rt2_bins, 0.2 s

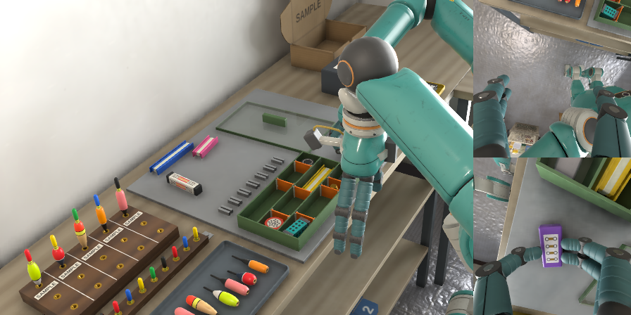R 420 -169 802, 1 0 -100, 96 28 1, 26, tips 0 -23 129, 12 20 130, -12 20 130. L 267 337 1058, 0 0 -100, 0 -100 0, 126, tips 0 75 145, 12 -74 147, -12 -74 147. Base. Camera 95 994 1626, 41 -72 -56, -90 -43 -9

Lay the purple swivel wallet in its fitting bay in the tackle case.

0 128 129 139 128 128 127 233 128 129 128 128 127 128 128 127 128 128 128 128 128 128 128 0 128 128 128 128 128 128 128 128 128 128 128 128
